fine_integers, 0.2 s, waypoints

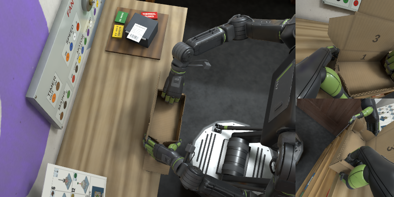R 419 -34 825, 6 -6 -100, -10 99 -6, 4, tips 16 40 122, 21 59 124, 4 60 123, -12 61 121, -28 60 109. L 409 158 836, 16 -77 -62, -98 -21 0, 96, tips 8 15 119, 20 -120 115, 3 -118 118, -12 -116 116, -28 -112 96. Base. Camera 378 484 1973, 12 -38 -92, -95 -31 1
41908,-3358,82458,-1540,30805,-910,423,1563,4001,12168,2118,5874,12393,379,5974,12347,-1181,6097,12075,-2790,6036,10918,40904,15816,83597,18821,-15267,9090,9600,829,1495,11924,2034,-11966,11474,331,-11803,11785,-1222,-11564,11624,-2781,-11211,9616,0,0,0

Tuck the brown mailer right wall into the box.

41915,-3285,82441,-1542,30799,-830,0,1758,6316,11107,2028,4352,11781,400,5305,12121,-1181,5938,12019,-2790,5902,10918,40882,15690,83568,18793,-15277,9071,9593,872,1299,12002,2034,-11666,11574,418,-11600,11869,-1215,-11569,11619,-2803,-11278,9583,-4,12,0
